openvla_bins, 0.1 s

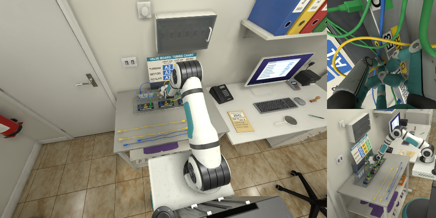R 8 -180 1106, -14 -28 95, -92 40 -2, 15, tips 0 -5 145, 26 -8 108, 16 21 108, -8 11 145, 20 7 93. Base. Camera 1732, 0 -59 -81

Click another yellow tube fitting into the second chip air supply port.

129 127 128 128 122 119 22 128 128 128 128 128 128 128 128 128 128 128 128 128 128 128 128 128 128
